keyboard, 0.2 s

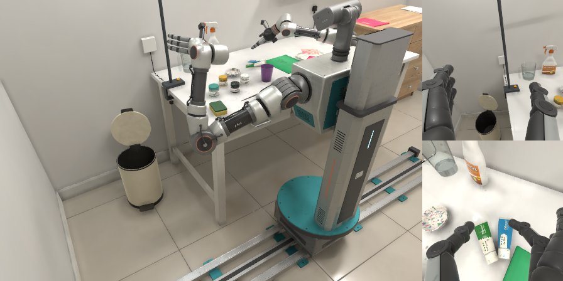R 255 651 1916, -67 66 34, 44 -1 90, 59, tips 0 -42 145, 23 102 129, 0 35 146, -23 102 129. L -127 418 1293, -55 7 83, 81 27 52, 126, tips 0 76 145, 23 -74 147, 0 -74 147, -23 -74 147. Base. Camera 1535, -3 59 81, 100 5 0

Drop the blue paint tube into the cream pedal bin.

R> d9 f15 w10 i1 e8 l1 thumb 0 -2 0 middle 0 8 1
